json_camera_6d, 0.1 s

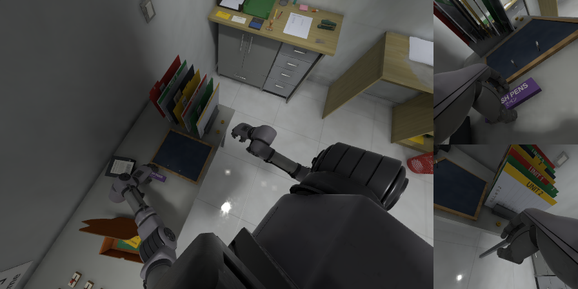R 120 -35 815, 0 31 95, -73 -65 22, 20, tips 15 29 124, 22 65 125, 5 64 125, -12 65 122, -32 66 110. L -379 183 859, 1 30 95, -37 89 -28, 49, tips 15 -15 124, 23 -79 126, 5 -79 126, -14 -79 122, -35 -80 109. Base. Camera 901, 0 -32 -95
{"right": {"position": [0.120, -0.035, 0.815], "rotation": [-0.687, 0.690, -0.229, -0.727, -0.652, 0.216], "gripper": 0.020, "thumb": [0.015, 0.029, 0.124], "index": [0.022, 0.065, 0.125], "middle": [0.005, 0.064, 0.125], "ring": [-0.012, 0.065, 0.122], "little": [-0.032, 0.066, 0.110]}, "left": {"position": [-0.379, 0.183, 0.859], "rotation": [0.928, 0.353, -0.118, -0.372, 0.886, -0.276], "gripper": 0.049, "thumb": [0.015, -0.015, 0.124], "index": [0.023, -0.079, 0.126], "middle": [0.005, -0.079, 0.126], "ring": [-0.014, -0.079, 0.122], "little": [-0.035, -0.080, 0.109]}, "base": [0.000, 0.000, 0.000]}

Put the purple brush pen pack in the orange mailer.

{"right": {"position": [0.120, -0.035, 0.815], "rotation": [-0.687, 0.690, -0.229, -0.727, -0.652, 0.217], "gripper": 0.020, "thumb": [0.015, 0.029, 0.125], "index": [0.022, 0.065, 0.125], "middle": [0.005, 0.064, 0.125], "ring": [-0.013, 0.064, 0.122], "little": [-0.032, 0.066, 0.110]}, "left": {"position": [-0.379, 0.188, 0.872], "rotation": [0.928, 0.353, -0.118, -0.372, 0.887, -0.275], "gripper": 0.049, "thumb": [0.015, -0.014, 0.125], "index": [0.024, -0.078, 0.125], "middle": [0.005, -0.079, 0.125], "ring": [-0.014, -0.079, 0.122], "little": [-0.035, -0.080, 0.109]}, "base": [0.000, 0.000, 0.000]}
